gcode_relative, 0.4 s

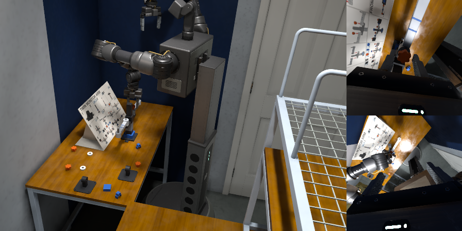R 330 -81 1481, 0 0 -100, -40 -92 0, 110. L 359 63 997, 0 0 -100, -92 -38 0, 44. Base. Camera -619 1626 2013, 35 -79 -50, -89 -44 7

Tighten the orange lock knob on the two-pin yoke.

T2 G91 G1 X0.0 Y0.0 Z0.0 A0.0 B0.1 C44.3 S44.4
